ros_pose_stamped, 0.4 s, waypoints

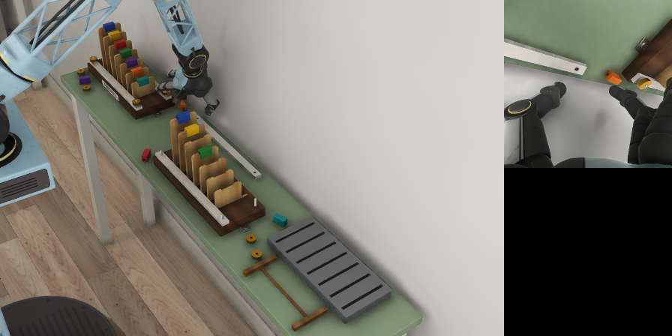R 719 228 63, 20 38 -91, -47 85 25, 75, tips 0 -50 176, 30 125 157, 0 48 178, -30 124 157. Base. Camera -61 -1420 1284, 40 66 -63, 86 -51 0
pose: {position: {x: 0.7190, y: 0.2278, z: 0.0632}, orientation: {x: -0.223, y: 0.950, z: 0.164, w: 0.144}}
gripper: {position: 0.0746}
thumb: {thumb_x: 0.0000, thumb_y: -0.0500, thumb_z: 0.1761}
index: {index_x: 0.0303, index_y: 0.1245, index_z: 0.1569}
middle: {middle_x: 0.0000, middle_y: 0.0479, middle_z: 0.1783}
ring: {ring_x: -0.0303, ring_y: 0.1244, ring_z: 0.1569}
base: {forward: 0.0000, left: 0.0000, turn_left: 0.000}

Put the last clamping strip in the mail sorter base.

pose: {position: {x: 0.7185, y: 0.2267, z: 0.0355}, orientation: {x: -0.224, y: 0.951, z: 0.161, w: 0.141}}
gripper: {position: 0.0744}
thumb: {thumb_x: 0.0000, thumb_y: -0.0506, thumb_z: 0.1757}
index: {index_x: 0.0303, index_y: 0.1240, index_z: 0.1570}
middle: {middle_x: 0.0000, middle_y: 0.0473, middle_z: 0.1777}
